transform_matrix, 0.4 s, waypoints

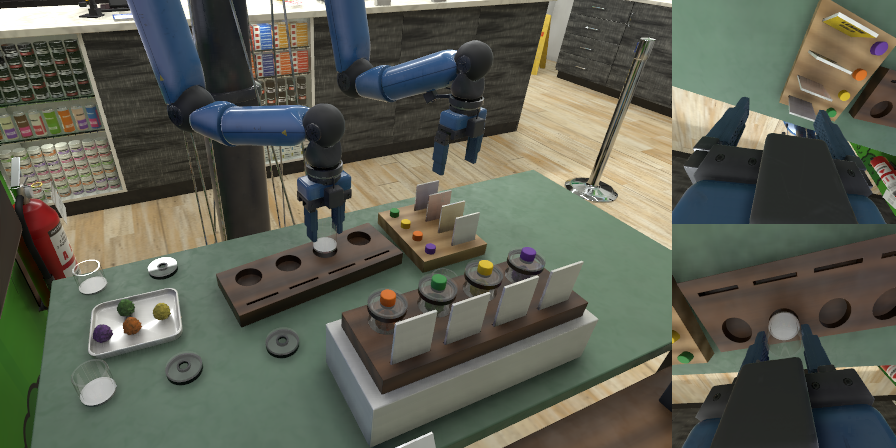R 432 -42 942, 0 0 -100, -6 -100 0, 48. L 455 296 1012, 0 0 -100, 0 -100 0, 94. Base. Camera 1057 -446 1466, -68 47 -56, 56 83 1
right matrix: 0.998 -0.064 0.002 0.432 -0.064 -0.998 0.003 -0.042 0.002 -0.003 -1.000 0.942; gripper: 0.048
left matrix: 1.000 -0.001 0.000 0.455 -0.001 -1.000 0.000 0.296 0.000 0.000 -1.000 1.012; gripper: 0.094
base: 0.000 0.000 0.000

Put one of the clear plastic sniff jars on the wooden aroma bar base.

right matrix: 0.998 -0.064 0.001 0.431 -0.064 -0.998 0.003 -0.041 0.001 -0.003 -1.000 0.924; gripper: 0.039
